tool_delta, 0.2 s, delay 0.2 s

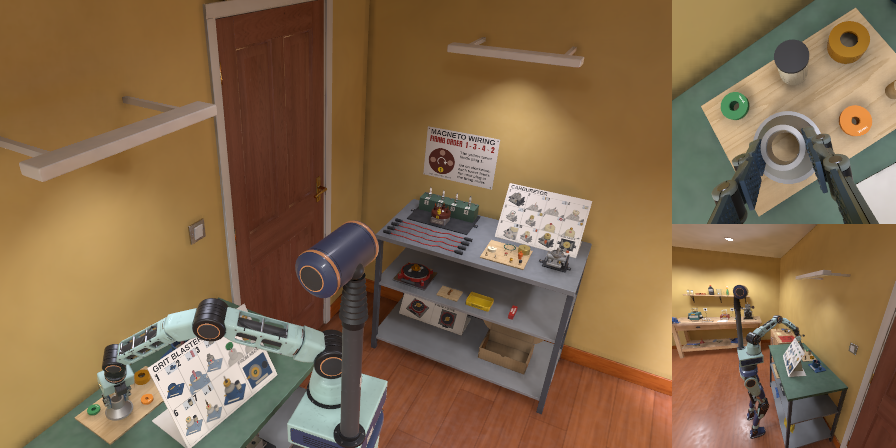R -711 1389 1304, -25 92 31, 78 1 62, 43. Base. Camera 2307, 1 48 88, 100 -1 0

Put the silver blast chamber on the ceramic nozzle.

R505500487500500500491 B500500500
